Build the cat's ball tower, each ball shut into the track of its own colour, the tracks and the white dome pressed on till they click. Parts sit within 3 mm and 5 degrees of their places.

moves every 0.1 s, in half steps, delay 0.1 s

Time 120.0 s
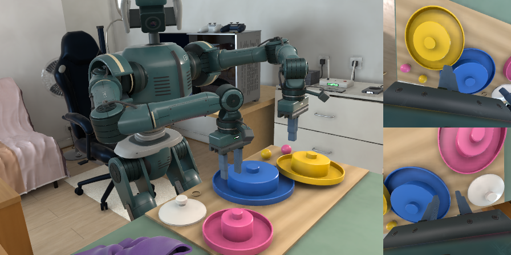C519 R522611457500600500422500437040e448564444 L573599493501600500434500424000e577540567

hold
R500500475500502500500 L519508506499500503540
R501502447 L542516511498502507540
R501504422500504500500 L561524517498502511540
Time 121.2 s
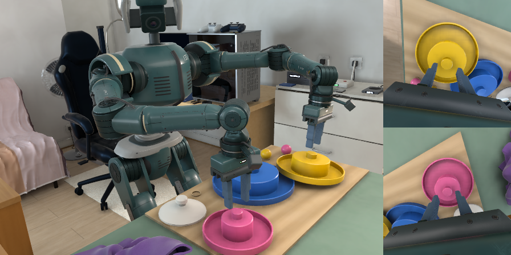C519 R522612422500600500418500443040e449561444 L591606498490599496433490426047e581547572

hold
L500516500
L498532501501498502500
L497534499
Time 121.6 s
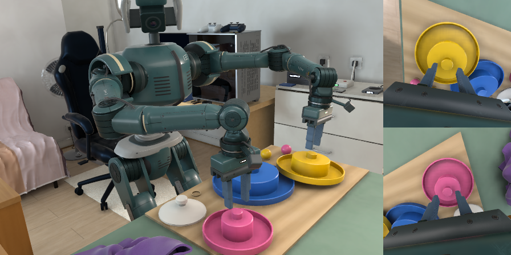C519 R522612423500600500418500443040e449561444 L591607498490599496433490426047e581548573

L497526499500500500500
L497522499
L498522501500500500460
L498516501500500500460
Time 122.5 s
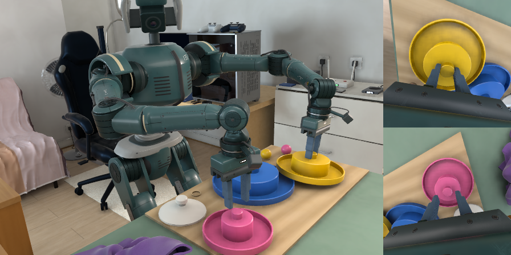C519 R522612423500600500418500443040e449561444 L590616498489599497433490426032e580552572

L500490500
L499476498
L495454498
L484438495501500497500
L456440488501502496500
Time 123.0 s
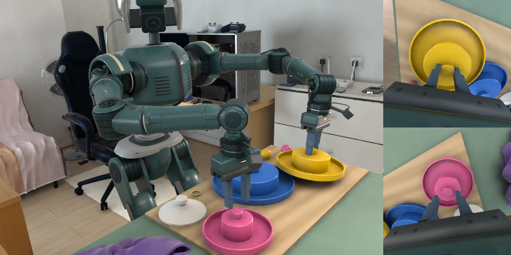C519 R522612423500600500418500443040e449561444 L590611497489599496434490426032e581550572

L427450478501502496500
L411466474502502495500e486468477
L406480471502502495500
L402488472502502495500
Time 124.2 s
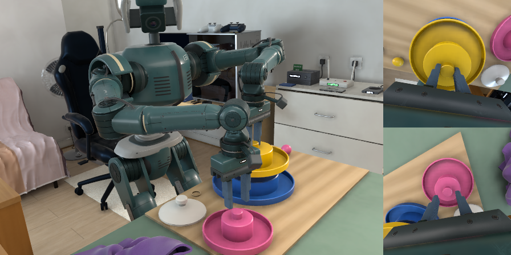C519 R522612423500600500418500443040e449561444 L541599484500600501430500428032e568539553

L501500502
L500500500499500498500
hold
hold
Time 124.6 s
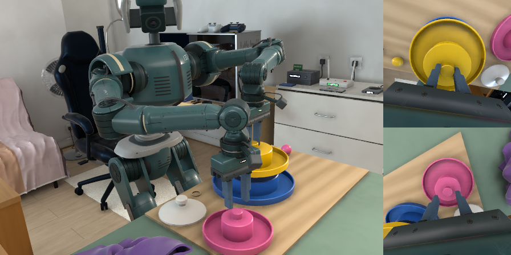C519 R522612423500600500418500443040e449561444 L541599484500600500430500428032e568539553

L501510502
L501520502
L501522502
L500520500
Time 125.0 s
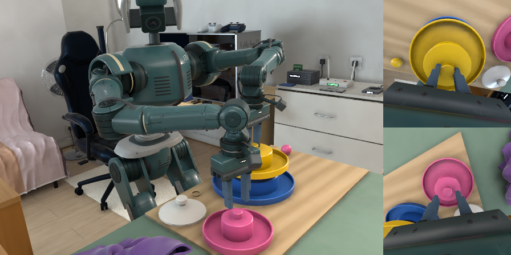C519 R522612423500600500418500443040e449561444 L541601484500600500430500428032e568540553

L500520500
L500518500
L500520500
L498522501
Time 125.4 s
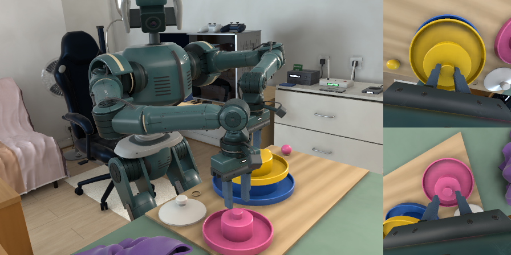C519 R522612423500600500418500443040e449561444 L541606484500600500431500428032e569543552

L498528501
L498534501
L500534500
L500532500
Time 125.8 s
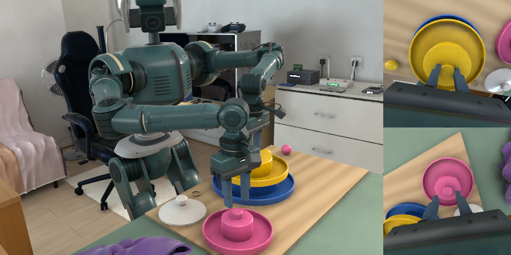C519 R522612423500600500418500443040e449561444 L541607484500600499431500428032e569543552

L500520500
L500508500
L500500500
L500494500
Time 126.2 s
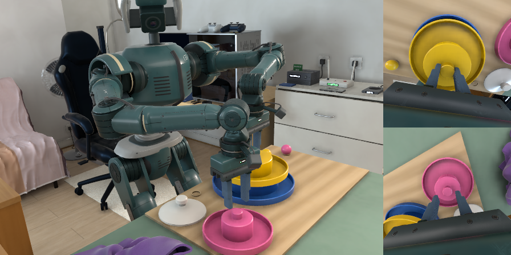C519 R522612423500600500418500443040e449561444 L541607484500600499431500428032e569543552

hold
hold
hold
L498498501
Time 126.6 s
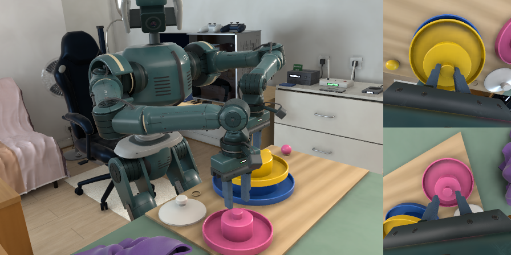C519 R522612423500600500418500443040e449561444 L542606484500600500431500428032e569543552

L498500501500500500515
hold
L500500500
hold
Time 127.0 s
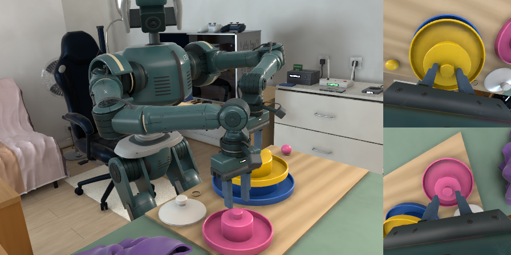C519 R522612423500600500418500443040e449561444 L541606484500600500431500428047e569543552

L501500502
L501482502e499484503
L502464506500500500505
L511464526
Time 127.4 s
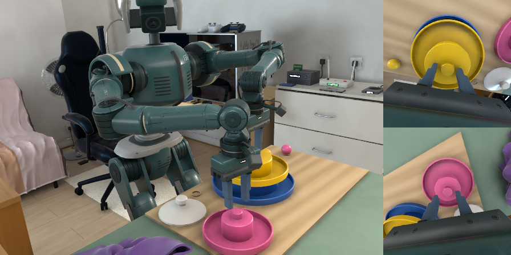C519 R522612423500600500418500443040e449561444 L541605484500600500430500428047e569542553

L521474550
L531492572
L537508584
L539518588
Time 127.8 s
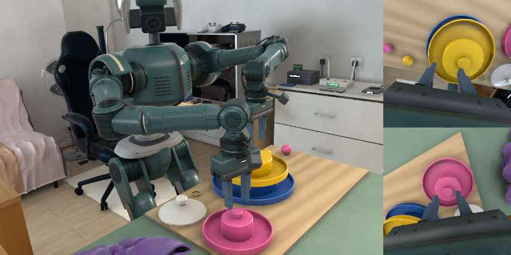C519 R522612423500600500418500443040e449561444 L547600496500600500430500428052e574538562

L536524587501498502500
L535532585e529512585
L535538583e522512581
L534544579
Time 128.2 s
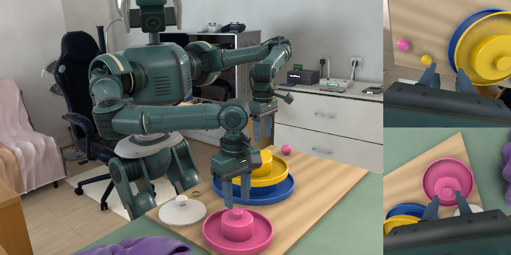C519 R522612423500600500418500443040e449561444 L555606516499600499431499428052e583540582

L531546572502498499500
L523542555
L515534537
L506520519
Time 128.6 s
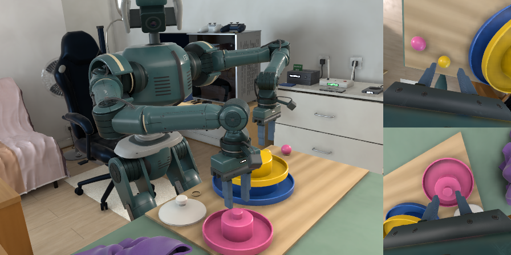C519 R522612423500600500418500443040e449561444 L560614529500600500432500427052e585545597

hold
hold
hold
L499516498
L497532499
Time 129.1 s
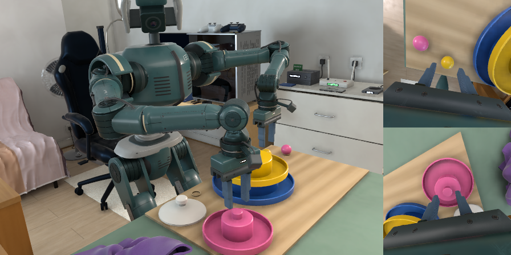C519 R522612423500600500418500443040e449561444 L561617531500600500432500427052e586546599

L498542501
L500544500
L500538500499500498500
L500526500499500498460
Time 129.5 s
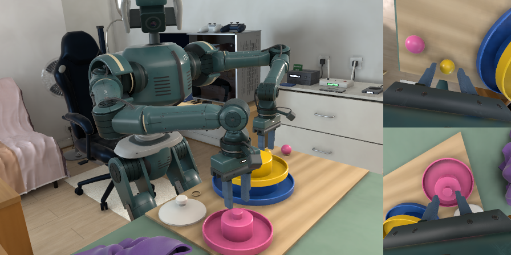C519 R522612423500600500418500443040e449561444 L561625531500600500432500427052e586550598

L500514500500500500460
L500508500500500500460
L500502500500500500460
L500498500500500500490
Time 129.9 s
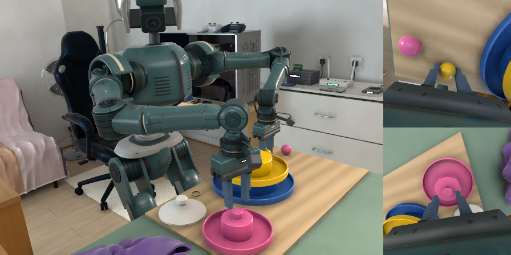C519 R522612423500600500418500443040e449561444 L561629531500600500432500427038e586552597

L500498500500500500490
L500498500498500501490
L500490500
L497480499500500500500
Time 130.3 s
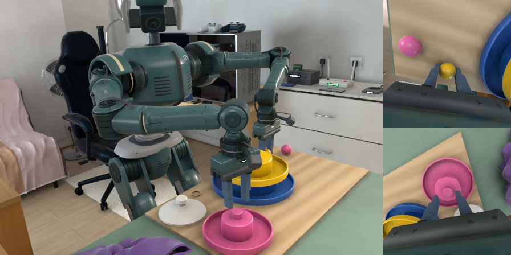C519 R522612423500600500418500443040e449561444 L561628531500600499432500427036e586552597

L490464491e499478492
L480448479e497468478
L464440464
L449440450500502500500
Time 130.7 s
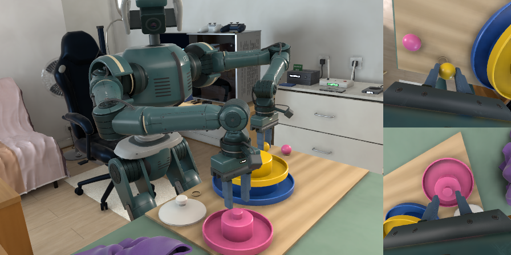C519 R522612423500600500418500443040e449562444 L558619528500600499432500427036e585547596

L443444444
L438450441
L437454439501502502500
L436460437
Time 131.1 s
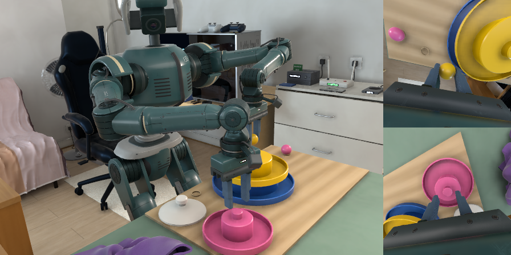C519 R522612423500600500418500443040e449562444 L545607515500600500431500428036e582542581

L434468436500502500500
L434478438e460482419
L446490449
L462502462
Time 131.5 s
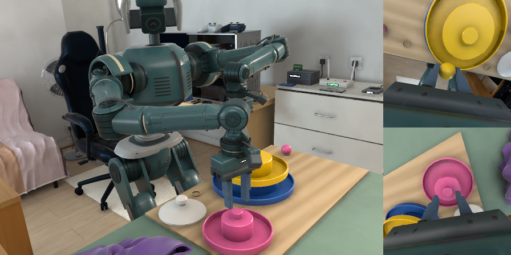C519 R522612423500600500418500443040e449561444 L531601501500600501430501429036e575538563

L481504481
hold
L500500500
hold
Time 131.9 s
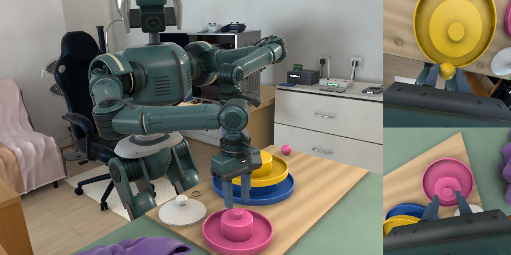C519 R522612423500600500418500443040e449561444 L527601498500600500430500428036e571538557

L500504500
L500518500
R500502500 L502536499
R500520500 L502548499498500501500
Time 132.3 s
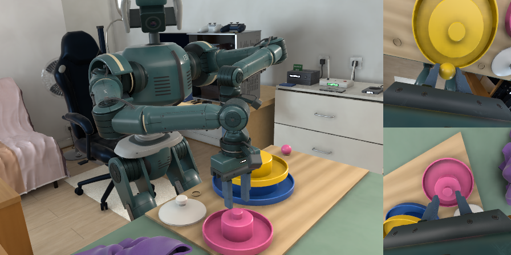C519 R522612423500600500418500443040e449561444 L527604498500600500430500429036e571539557

R499538498 L500550500
R499540498 L498544501
R502530499500502500460 L500534500
R500520500 L500518500
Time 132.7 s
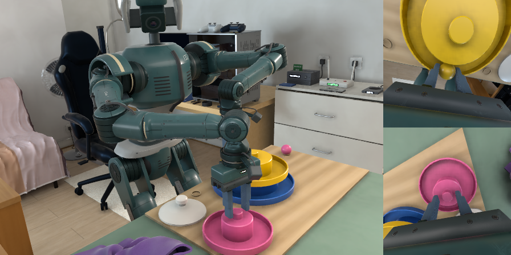C519 R522619422500600500418500443040e449564445 L527614498500600499430500429036e571544556

R500510500500500500500 L500508500500500500511
R500502500
R500498500
hold
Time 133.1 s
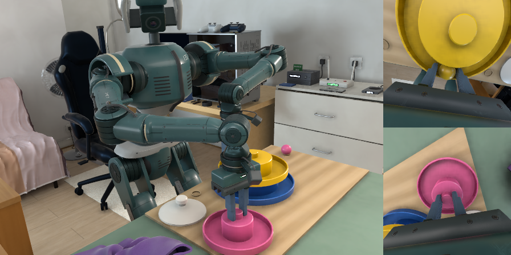C519 R522621422500600500417500444025e450565445 L527616498500600499430499429047e571546556

R500496500 L500496500
R500486500 L500476500
R501472502 L503454503500500500505
R503450514500498500500 L515442512
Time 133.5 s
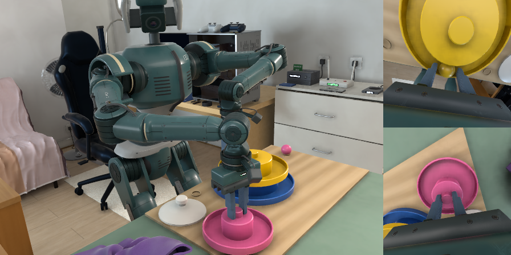C519 R522619422500600500417500444025e449564445 L527612498500600499430500429051e571545556

R508432529500496500500 L529444524500496500500
R516422552500494500500 L554468541500492500500
R522424571500492500500 L576494556502492499500e537490576
R527434584500492500500 L587510563502490499500
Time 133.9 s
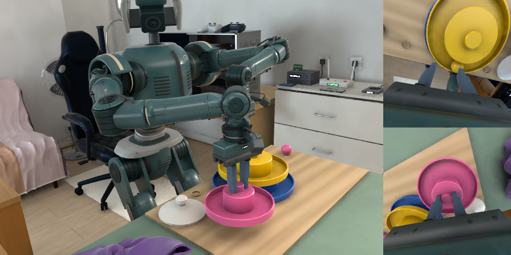C519 R524606429500600500419500442025e450559444 L534603503500600499432499427052e576539564

R527442590501490502500 L585518564500488500500
R527448592501490502500 L583524564500488500500
R529454598500490500500 L583528564500488500500
R530464600500490500500e540462518 L583530563502486499500
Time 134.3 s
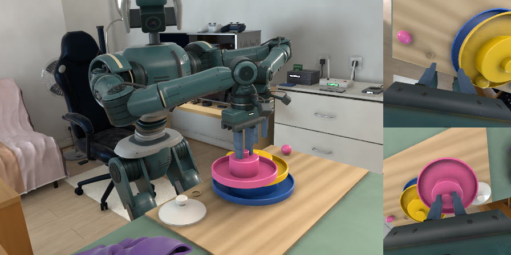C519 R531592451500600500424500435025e456554446 L555608519500600499439499420052e583541584

R531472602503490501500e539448521 L583528563502488499500
R532482601502492499500e547462526 L583528563500490500500
R532494599500492500500 L580528559500490500500
R524508583 L566524549502492499500
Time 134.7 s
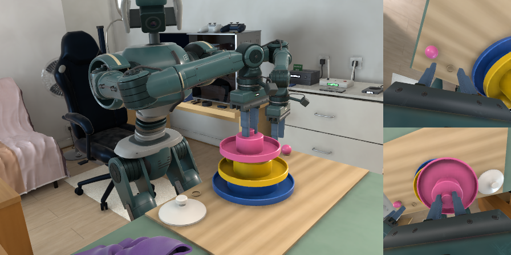C519 R537587470500600500428500431025e465545450 L571613531500600499446499416052e585545603

R518516557 L548516536
R507514527502498499500 L525506519
R503504508
R500500500
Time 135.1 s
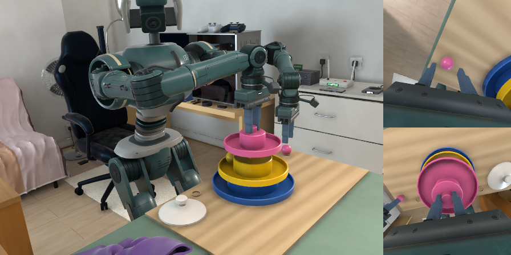C519 R541589484500600500430500429025e472546455 L582617539500600500449500414052e585548612

hold
R500502500
R501512497
R501522497
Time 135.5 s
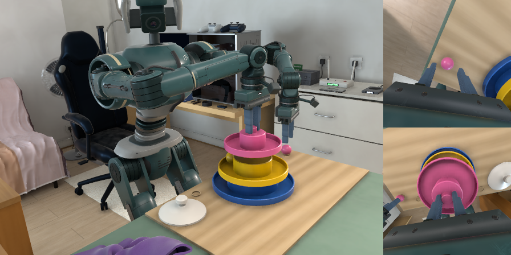C519 R541589484500600500430500429025e472546455 L582617539500600500449500414052e585548612

R501524497
R499520498
R500518500
R500520500
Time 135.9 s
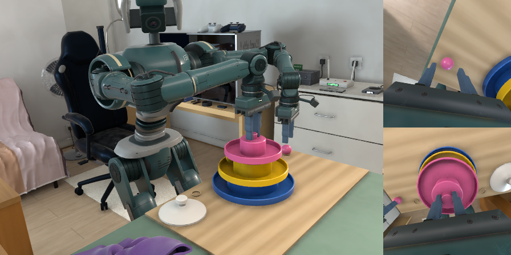C519 R541595483500600500430500429025e472549454 L582617539500600500449500414052e585548612

R500522500
R500522500
R502530499 L500502500500498500500
R502536499
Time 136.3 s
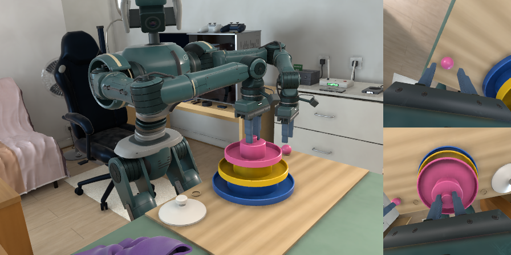C519 R541597483501600500430500428025e472550454 L581617539500600500449500414052e585548612

R502536499
R502534499
R502522499
R500510500
R500502500
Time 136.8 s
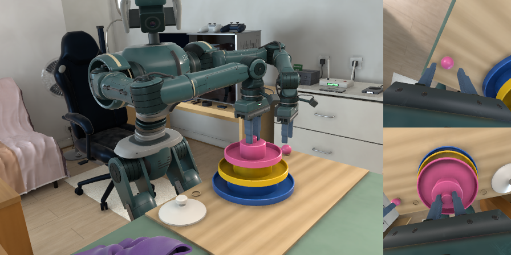C519 R541597483501600500430500429025e472550454 L581617539500600500450500414052e585548612

R500496500
R502494499
hold
hold
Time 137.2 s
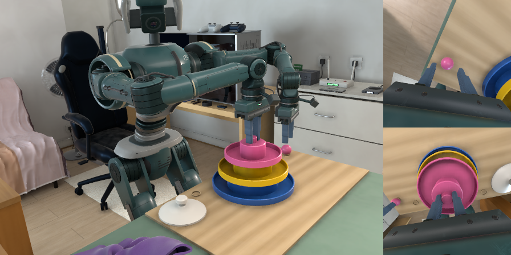C519 R541597483500600500430500428025e472550454 L582617539500600500450500414052e585548612

hold
R500498500 L498516501e501498496
R500502500500500500515 L494532502
L496542501
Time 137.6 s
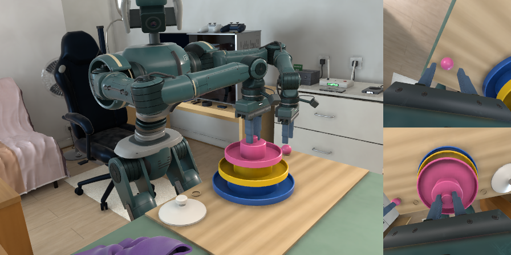C519 R541597483500600500430500429025e472550454 L582618539500600500450500414052e585548612

L498544501
L500536500
R498498501 L499524498500502500460
R498480501 L498516501500500500460
